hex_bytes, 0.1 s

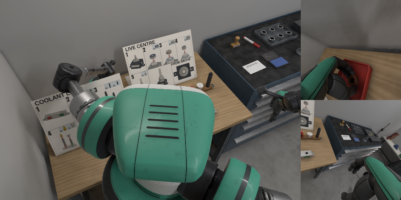R 463 733 527, -1 100 -1, 45 1 89, 58, tips 14 10 124, 24 83 125, 6 83 125, -10 40 66, -21 39 59. L -320 1051 905, 4 99 -13, 97 -7 -25, 23, tips 15 -28 124, 23 -66 125, 6 -66 125, -11 -43 56, -22 -42 51. Base. Camera 1932, -1 78 63, 100 1 0

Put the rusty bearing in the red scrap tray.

80080080080080080066080080080080080080080080080080080080080080080080080080080380180EE847EC8B184680F7978288007B9820800800800800800800800800800
